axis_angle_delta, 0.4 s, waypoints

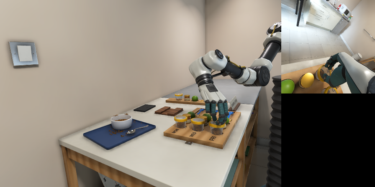R 599 -51 73, 0 1 -100, 26 97 1, 20, tips 16 31 123, 24 66 125, 6 66 125, -10 41 65, -21 40 58. Base. Camera 1100 432 316, -37 -91 -18, -92 39 -7

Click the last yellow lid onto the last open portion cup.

position: 1.9 1.0 7.7; rotation: -0.85 0.49 0.18 0.6; gripper: 9.6; thumb: -0.1 -4.2 0.0; index: 0.0 3.9 -0.1; middle: 0.0 3.8 0.1; ring: 0.0 0.0 0.1; little: 0.0 0.0 0.0
base: 0.0 0.0 0.0
